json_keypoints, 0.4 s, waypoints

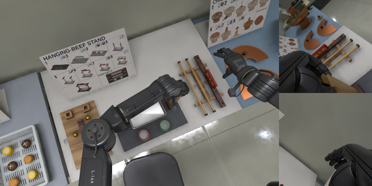R 521 -341 372, 34 3 -94, 94 8 34, 81, tips 9 -12 102, 18 86 105, 3 84 105, -10 84 102, -23 83 89. L 478 -188 212, -3 9 -100, -17 98 10, 18, tips 12 -26 107, 20 -56 105, 3 -57 104, -10 -69 102, -23 -70 92. Base. Camera 295 45 1047, 27 -7 -96, -25 -97 0
{"right": {"points": [480.3, -345.3, 484.9, 474.0, -345.5, 354.9, 568.2, -337.3, 389.3], "thumb": [8.8, -11.6, 102.5], "index": [17.6, 85.8, 105.2], "middle": [3.2, 84.0, 105.1], "ring": [-10.4, 83.5, 102.3], "little": [-23.5, 82.8, 88.5]}, "left": {"points": [482.4, -198.9, 331.0, 475.3, -169.0, 213.4, 481.6, -206.3, 209.7], "thumb": [12.2, -26.0, 106.5], "index": [19.6, -56.5, 104.8], "middle": [3.2, -56.8, 103.8], "ring": [-10.4, -68.6, 102.2], "little": [-23.0, -69.9, 91.8]}, "base": [0.0, 0.0, 0.000]}

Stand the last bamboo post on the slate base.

{"right": {"points": [480.2, -345.1, 484.9, 474.1, -345.4, 355.0, 567.9, -337.2, 389.3], "thumb": [8.8, -11.2, 103.0], "middle": [3.7, 83.9, 105.2], "ring": [-10.4, 83.3, 102.3], "little": [-23.2, 82.5, 88.2]}, "left": {"points": [482.3, -198.7, 329.3, 476.3, -174.6, 211.2, 480.7, -200.5, 208.6], "thumb": [8.2, -25.0, 103.6], "index": [19.6, -63.0, 104.8], "middle": [3.2, -61.8, 102.8], "ring": [-10.5, -68.4, 102.2], "little": [-22.7, -69.4, 92.1]}, "base": [0.2, -0.1, 0.000]}
